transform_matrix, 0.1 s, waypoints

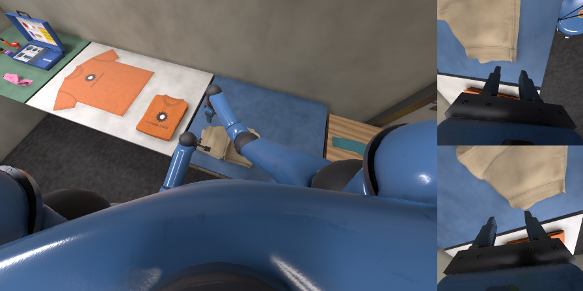R 609 -20 962, 5 8 -100, -82 58 0, 60. L 440 92 932, 29 -4 -96, -73 63 -25, 40. Base. Head -6 67. Camera 88 -6 1735, 38 -4 -92, -11 -99 0
right matrix: -0.575 -0.816 0.052 0.609 -0.813 0.577 0.077 -0.020 -0.093 0.003 -0.996 0.962; gripper: 0.060
left matrix: -0.614 -0.734 0.291 0.440 -0.774 0.631 -0.041 0.092 -0.154 -0.251 -0.956 0.932; gripper: 0.040
base: 0.000 0.000 0.000
head: -0.106 1.174

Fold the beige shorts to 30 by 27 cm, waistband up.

right matrix: -0.562 -0.826 0.041 0.609 -0.823 0.563 0.079 -0.017 -0.089 0.010 -0.996 0.963
left matrix: -0.600 -0.745 0.292 0.441 -0.785 0.619 -0.036 0.090 -0.154 -0.250 -0.956 0.932
base: 0.000 0.000 0.001
